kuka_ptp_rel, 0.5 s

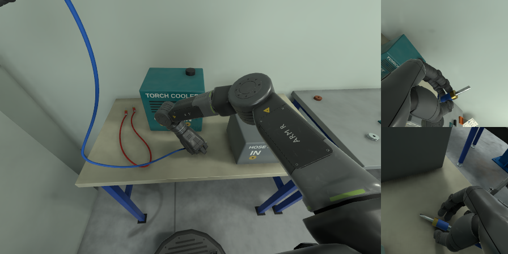R joints 93 0 -125 65 -73 99 34, 464 -112 19, 25 -28 -93, -83 -55 -5, 24, tips 15 27 124, 23 66 125, 6 67 125, -10 40 66, -21 39 60. L joints 92 57 -26 126 -88 67 -38, 335 118 594, 14 -99 9, -93 -9 36, 10, tips 14 -33 124, 23 -57 125, 6 -59 124, -10 -43 56, -22 -41 51. Torso joints 330. Base. Head -9 46. Camera 80 -10 562, 68 -11 -73, -15 -99 0

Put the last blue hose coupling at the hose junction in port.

R: PTP_REL {A1 1.13, A2 5.36, A3 1.28, A4 7.34, A5 1.41, A6 -1.52, A7 -0.10}
R: GRIP(0.0)
R: SET_thumb({thumb_x 3.3, thumb_y 27.5, thumb_z -9.6})
R: SET_index({index_x -1.5, index_y -13.4, index_z -3.5})
R: SET_middle({middle_x -0.4, middle_y -13.6, middle_z -4.9})
R: SET_ring({ring_x 0.0, ring_y 0.0, ring_z -2.6})
R: SET_little({little_x 0.4, little_y 0.0, little_z -2.6})
L: PTP_REL {A1 0.12, A2 -0.11, A3 -0.09, A4 0.02, A5 -0.10, A6 0.06, A7 0.12}
L: GRIP(0.0)
